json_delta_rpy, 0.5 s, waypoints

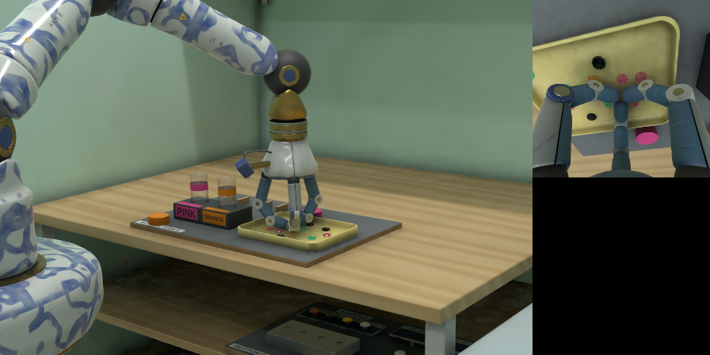R 567 -29 14, 0 0 -100, 56 83 0, 7, tips 0 -12 132, 9 5 132, -10 6 132. Base. Camera -382 -1025 406, 65 72 -22, 74 -67 -3

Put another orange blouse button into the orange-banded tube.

{"arm": {"position": {"x": -16.6, "y": 62.3, "z": 69.2}, "rotation": {"roll": 0.3, "pitch": 0.2, "yaw": -0.5}, "grip": 0.00, "thumb": {"thumb_x": 0.0, "thumb_y": 4.5, "thumb_z": -2.5}, "index": {"index_x": -7.1, "index_y": -2.9, "index_z": -5.0}, "middle": {"middle_x": 6.5, "middle_y": -3.5, "middle_z": -4.5}}}
